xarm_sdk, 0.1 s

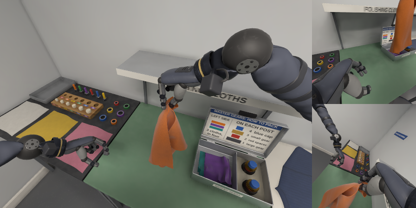R 422 -30 450, 5 15 -99, 55 82 16, 0, tips 14 38 125, 25 48 125, 6 50 126, -11 43 56, -22 42 51. L 383 218 197, -27 -53 -81, -89 46 -1, 35, tips 15 -22 125, 24 -72 125, 6 -72 125, -10 -40 66, -21 -39 59. Head 0 43. Camera 133 0 721, 73 0 -68, 0 -100 0
right.set_servo_cartesian([422.1, -30.2, 450.3, 170.8, -2.3, 146.7])
right.set_gripper_position(0)
right.move_thumb(14.3, 38.3, 125.1)
right.move_index(24.9, 47.9, 125.0)
right.move_middle(5.9, 49.9, 126.5)
right.move_ring(-10.5, 42.7, 55.5)
right.move_little(-22.2, 41.6, 50.8)
left.set_servo_cartesian([382.6, 218.3, 197.4, -179.4, -36.4, -117.7])
left.set_gripper_position(310)
left.move_thumb(15.1, -21.7, 124.6)
left.move_index(23.7, -71.9, 125.2)
left.move_middle(5.9, -71.6, 125.2)
left.move_ring(-10.0, -40.3, 65.9)
left.move_little(-21.3, -39.0, 59.2)
head.move(0.0, 43.0)

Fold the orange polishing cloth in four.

right.set_servo_cartesian([418.8, -32.3, 445.2, 172.2, -2.6, 151.6])
right.move_thumb(18.3, 69.6, 110.8)
right.move_index(18.8, 33.8, 118.3)
right.move_middle(4.7, 33.8, 117.1)
right.move_ring(-10.8, 43.0, 55.2)
right.move_little(-21.6, 41.3, 51.0)
left.set_servo_cartesian([380.9, 214.1, 202.4, -180.1, -42.9, -117.2])
left.set_gripper_position(308)
left.move_thumb(15.2, -21.8, 124.6)
left.move_index(24.2, -71.5, 125.2)
left.move_middle(5.9, -71.8, 125.3)
left.move_ring(-10.0, -40.5, 66.0)
left.move_little(-21.2, -39.2, 59.1)
